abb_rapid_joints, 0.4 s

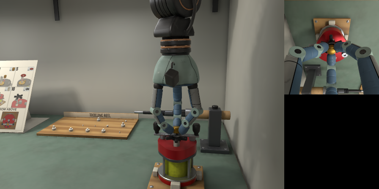R joints 26 22 105 5 44 -106, 416 -210 143, 1 -1 -100, 24 97 -1, 13, tips 0 -15 146, 13 7 146, -13 6 146. Torso joints 248. Base. Camera -31 -373 309, 86 47 -20, 47 -88 -3
MoveAbsJ [25.9,22.2,104.9,5.3,44.1,-105.6], vmax, fine, tool0;
g_MoveTo 13.1;
Set_thumb [0.0,-15.1,145.9];
Set_index [12.7,6.7,146.3];
Set_middle [-12.6,6.4,146.2];
Set_torso [247.6];
Set_base [0.0,0.0,0.0];

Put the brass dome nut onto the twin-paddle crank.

MoveAbsJ [25.9,21.9,104.9,5.3,44.5,-105.6], vmax, fine, tool0;
g_MoveTo 17.2;
Set_thumb [0.0,-16.7,146.0];
Set_index [13.8,7.3,146.3];
Set_middle [-14.3,7.3,146.4];
